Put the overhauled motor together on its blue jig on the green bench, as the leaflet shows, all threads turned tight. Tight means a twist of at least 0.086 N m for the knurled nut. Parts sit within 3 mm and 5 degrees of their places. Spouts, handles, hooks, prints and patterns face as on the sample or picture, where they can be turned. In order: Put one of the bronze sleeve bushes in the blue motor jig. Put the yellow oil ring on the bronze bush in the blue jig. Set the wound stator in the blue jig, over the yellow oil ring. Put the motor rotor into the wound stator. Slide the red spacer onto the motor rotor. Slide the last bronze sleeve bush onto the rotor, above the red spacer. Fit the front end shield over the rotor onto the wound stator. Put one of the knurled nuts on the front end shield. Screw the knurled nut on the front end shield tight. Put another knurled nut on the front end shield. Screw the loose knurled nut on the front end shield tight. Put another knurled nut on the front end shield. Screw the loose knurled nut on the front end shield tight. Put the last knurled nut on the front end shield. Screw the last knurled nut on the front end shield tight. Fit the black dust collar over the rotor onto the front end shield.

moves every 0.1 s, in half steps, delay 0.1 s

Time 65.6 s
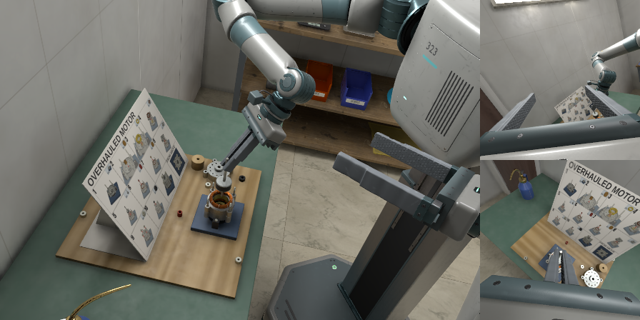C543 R516687443450584481465500594006e512616531 L556597369425507565565527571128e622675322

R502510502
R500512500
R500512502
R502512502502500500500e499504494
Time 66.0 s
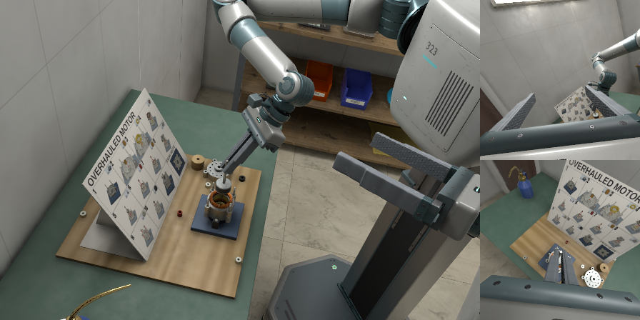C543 R516689444450584481465500594006e512617531 L556597369425507565565527571128e622675322

R502510502e499502494
R504510502e499502494
R502512502e502506496
R504512502
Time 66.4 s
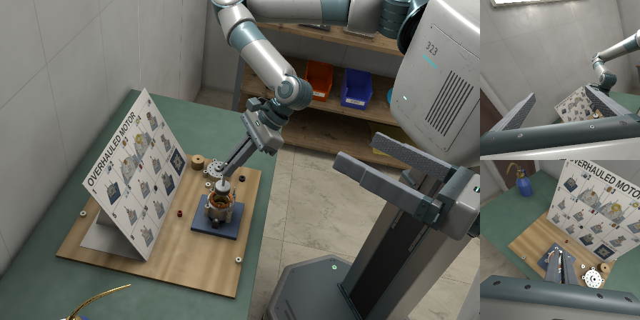C543 R515691444450585482465499594006e512618530 L556597369425507565565527571128e622675322

R502512500
R502510500
R502512500
R502510502
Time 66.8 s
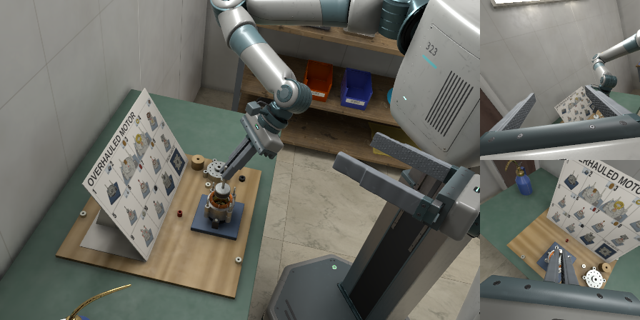C543 R516694444450585482465499594006e512620530 L556597369425507565565527571128e622675322

R502510502
R502510502
R502512502
R502512502
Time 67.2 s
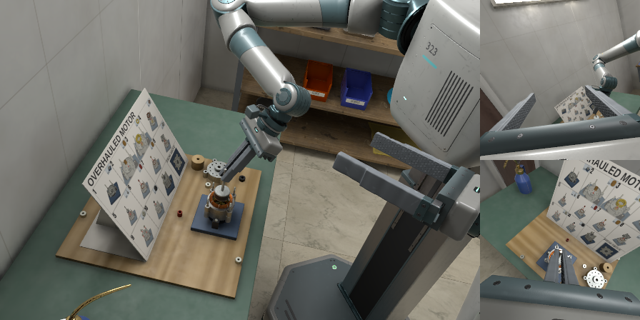C543 R515696444450585482465500594006e513622530 L556597369425507565565527571128e622675322

R502512502
R502512502
R502512502
R502512502
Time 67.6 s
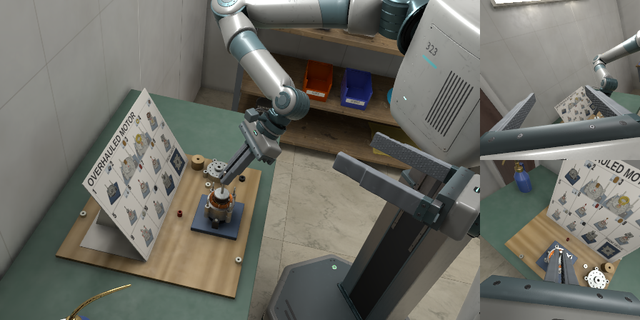C543 R515699444450585482465500594006e513623530 L556597369425507565565527571128e622675322

R502512502
R504512502e500504496
R504512502e499502494
R502510502
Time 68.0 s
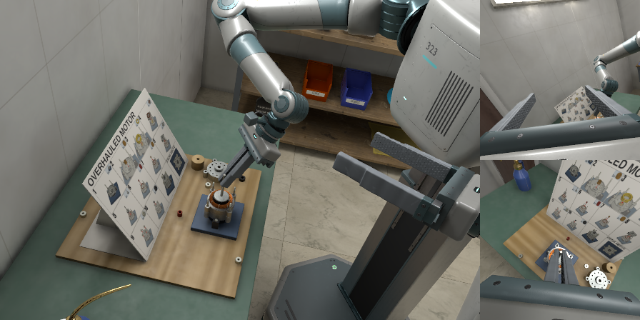C543 R515702444450585481465500594006e514625530 L556597369425507565565527571128e622675322

R502510502
R502510502
R502512502
R502512502
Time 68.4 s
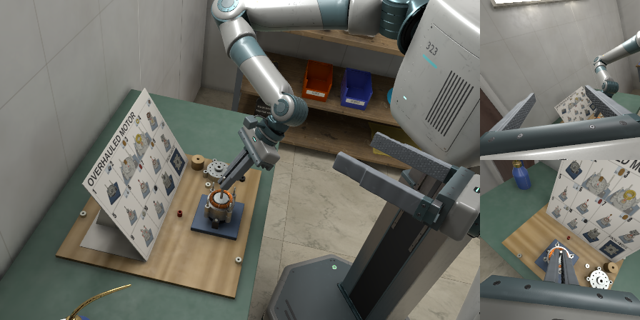C543 R515704444450585482465500594006e514626530 L556597369425507565565527571128e622675322

R502508502
hold
hold
R502500502500500500518
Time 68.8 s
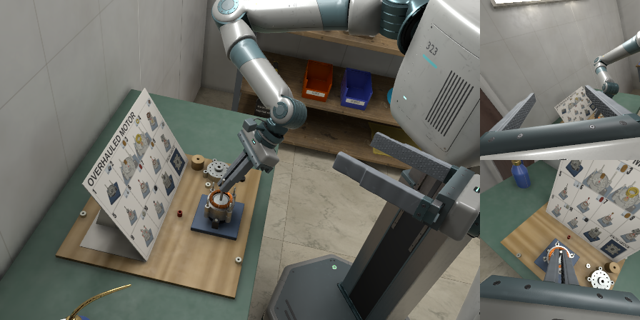C543 R515705444450585482465500594006e514627530 L556597369425507565565527571128e622675322

hold
hold
hold
R502496502
R502482502
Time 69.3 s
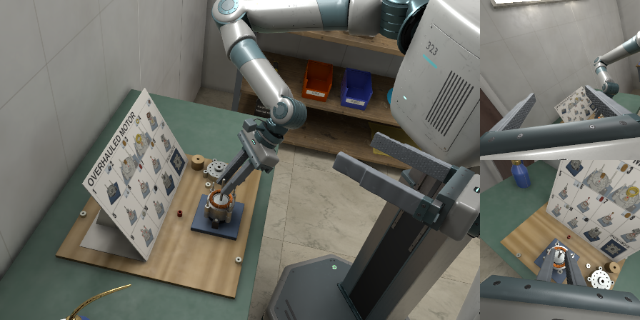C543 R515706444450585482465500594024e514627530 L556597369425507565565527571128e622675322

R502460500
R502434500e488458499
R502416500e486446499
R496420500500496500500e489442507
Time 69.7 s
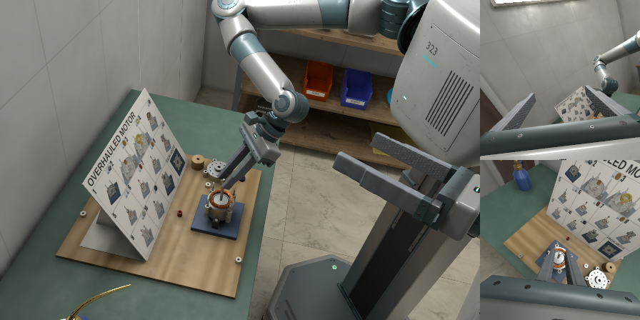C543 R516697444450585481465500594024e513621530 L556597369425507565565527571128e622675322

R490442499500490502500
R478482498500480502500
R466516499500470502500
R456544500498462500500
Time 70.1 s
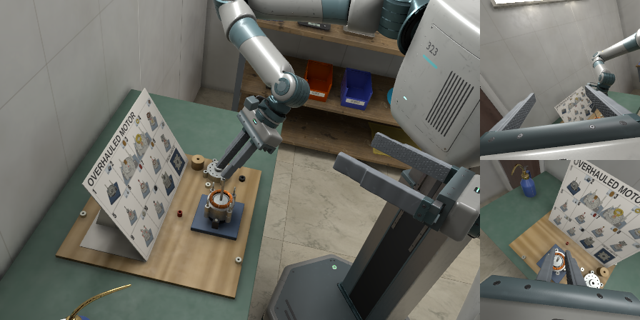C543 R512691443451584477456499590024e513615535 L556597368425507565565527571128e622675322

R452556498498458500500e521492558
R452564498498454500500
R449564497498454502500
R450566499498454502500
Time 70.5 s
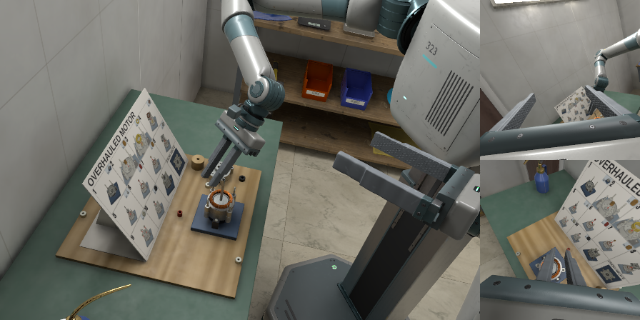C543 R504702442459584465435500576024e516615544 L556597369425507565565527571128e622675322

R452566498498454502500e508496517
R452566498498454500500e503496508
R452564498498454500500e500502500
R456564498498456500500e495504488
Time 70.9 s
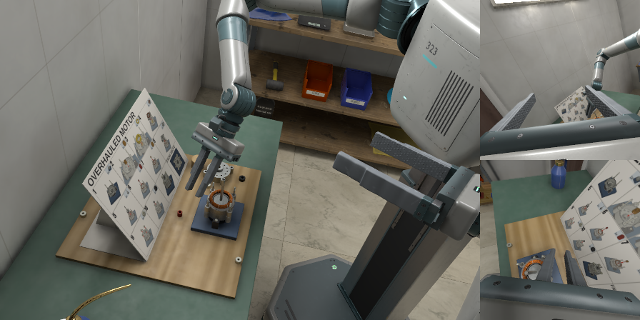C543 R495713442470584455417500555024e517614546 L556597369425507565565527571128e622675322

R460562500498460500500e492510479
R470554499498470502500
R480544500498480502500
R490526499
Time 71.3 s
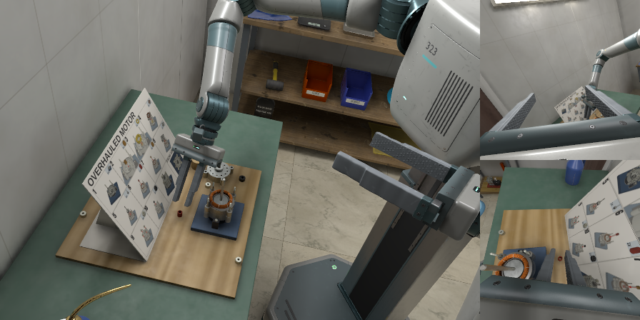C543 R489723442479583449407500538024e516616543 L556597369425507565565527571128e622675322

hold
hold
hold
R502508502
R502520502
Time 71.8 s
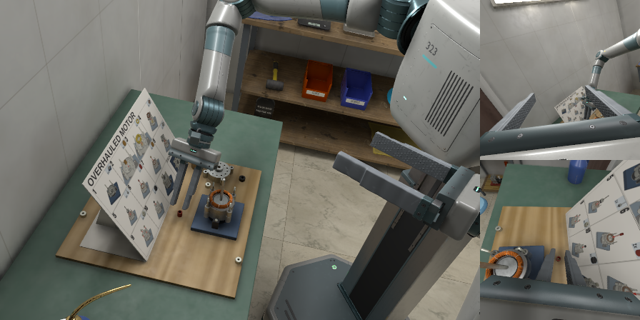C543 R488725442479583448407500536024e516617542 L556597369425507565565527571128e622675322

R502532502
R502534500
R504530500
R502524500500500500500
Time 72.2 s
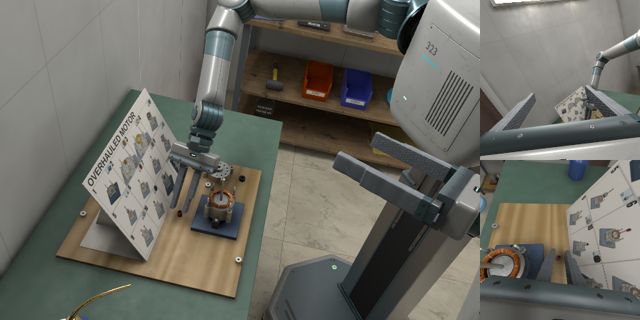C543 R488730442480583448407500536024e517621541 L556597369425507565565527571128e622675322

R502514502
hold
hold
hold
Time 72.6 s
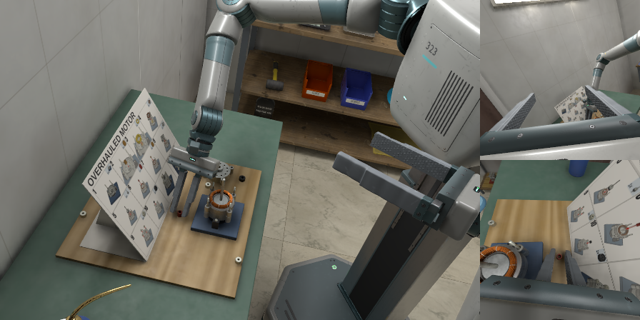C543 R488733442480583448407500536024e517623541 L556597369425507565565527571128e622675322

hold
R502498500500500500484
hold
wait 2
R502496500
